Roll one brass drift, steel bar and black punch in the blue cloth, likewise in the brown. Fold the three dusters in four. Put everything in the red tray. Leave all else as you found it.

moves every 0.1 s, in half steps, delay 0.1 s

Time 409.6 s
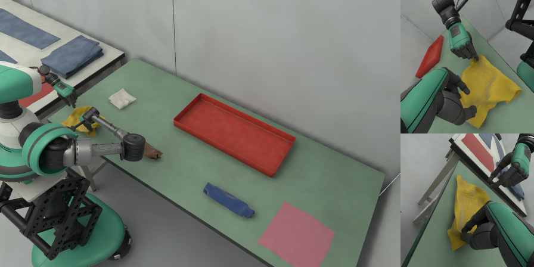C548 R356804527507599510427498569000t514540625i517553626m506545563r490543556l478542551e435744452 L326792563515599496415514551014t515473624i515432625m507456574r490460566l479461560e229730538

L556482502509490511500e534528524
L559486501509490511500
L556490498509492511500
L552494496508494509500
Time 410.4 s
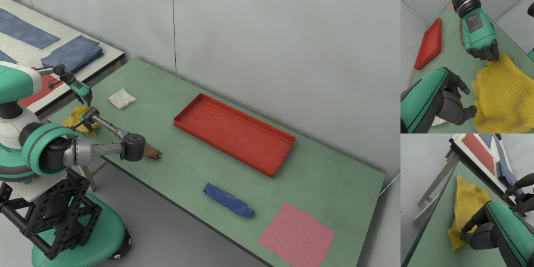C548 R356804527507599510427498569000t514540625i517553626m506545563r490543556l478542551e435744452 L347789563503600506410500543014t515473624i515432625m507456574r490460566l479461560e245742547

L546518490
L539518490
L530516491
L521512494
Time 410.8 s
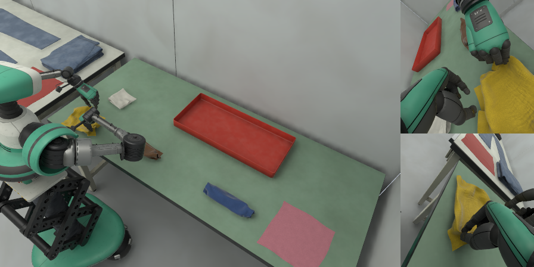C548 R356804527507599510427498569000t514540625i517553626m506545563r490543556l478542551e435744452 L356793561503600505410500543014t515473624i515432625m507456574r490460566l479461560e253747549

L511506498
hold
hold
hold
L501504498
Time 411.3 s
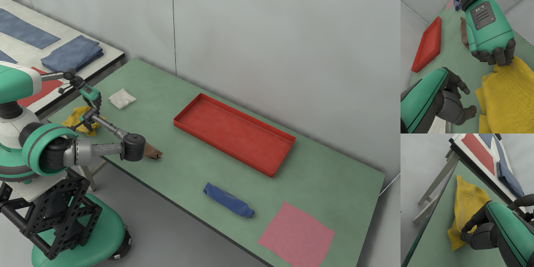C548 R356804527507599510427498569000t514540625i517553626m506545563r490543556l478542551e435744452 L358794560503600506410500543014t515473624i515432625m507456574r490460566l479461560e255748549

L503508497500502500500
L508516496500504500500
L510520495499506502500
L510524495497506501500
